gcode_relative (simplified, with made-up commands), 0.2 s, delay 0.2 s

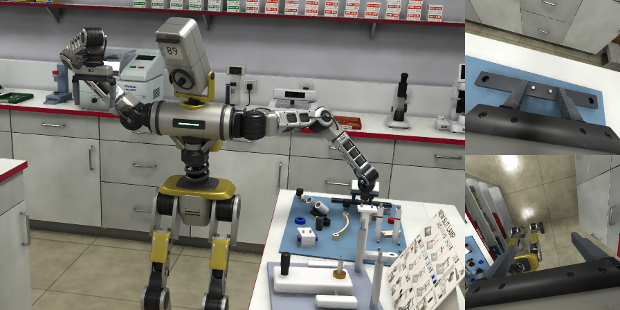R 301 -269 483, 0 0 -100, 0 -100 0, 110. L -279 656 37, -71 -2 -70, -2 100 0, 58. Base. Camera 2003 468 846, -95 -15 -28, -17 98 4

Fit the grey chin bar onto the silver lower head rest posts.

T2 G91 G1 X0.0 Y0.0 Z0.0 A0.0 B0.0 C0.0 S30.6
